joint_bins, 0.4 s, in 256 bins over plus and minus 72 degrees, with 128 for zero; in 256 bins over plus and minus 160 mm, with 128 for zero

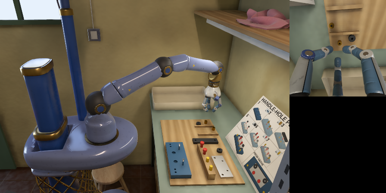R joints -19 62 4 44 -3 74 -123, 657 226 123, 1 1 -100, -82 57 0, 27, tips 0 -21 147, 19 11 146, -18 11 146. Torso joints 519. Base. Camera 229 -823 744, 4 89 -45, 100 -5 -1

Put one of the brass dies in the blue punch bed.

125 132 125 132 131 120 149 48 128 128 128 128 128 128 128 128 128 128 128 128 128
